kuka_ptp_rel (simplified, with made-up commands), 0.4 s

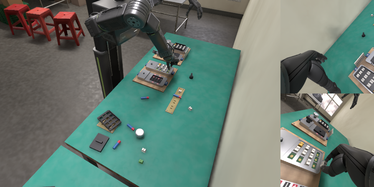R joints 120 2 -145 110 66 6 43, 406 66 80, 0 3 -100, 7 100 3, 5, tips 13 28 104, 13 52 105, 6 38 52, -8 36 47, -18 35 42. L joints -62 64 90 126 89 -82 10, 328 466 264, 0 0 -100, -100 0 0, 81, tips 13 10 103, 18 -89 104, 3 -90 105, -11 -90 102, -24 -88 86. Torso joints 694. Base. Camera 811 -768 763, -43 55 -72, 79 62 0

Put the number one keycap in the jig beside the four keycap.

R: PTP_REL {A1 -4.60, A2 -5.15, A3 1.93, A4 -6.59, A5 -16.01, A6 2.53, A7 11.26}
R: GRIP(0.0)
L: PTP_REL {A1 0.01, A2 0.14, A3 0.10, A4 0.07, A5 0.00, A6 -0.11, A7 0.19}
